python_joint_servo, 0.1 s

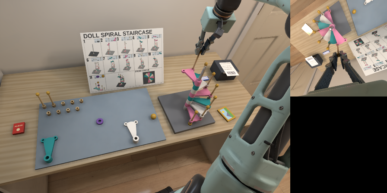R joints 67 37 39 78 -23 62 -3, 498 -401 316, 19 -8 -98, 41 91 0, 13. Torso joints 365. Base. Camera 62 152 770, 52 -37 -77, -47 -88 10
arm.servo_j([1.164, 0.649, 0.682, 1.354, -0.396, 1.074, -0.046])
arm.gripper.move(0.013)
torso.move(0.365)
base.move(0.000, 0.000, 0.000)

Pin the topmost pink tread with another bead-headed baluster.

arm.servo_j([1.162, 0.658, 0.673, 1.372, -0.401, 1.046, -0.042])
arm.gripper.move(0.009)
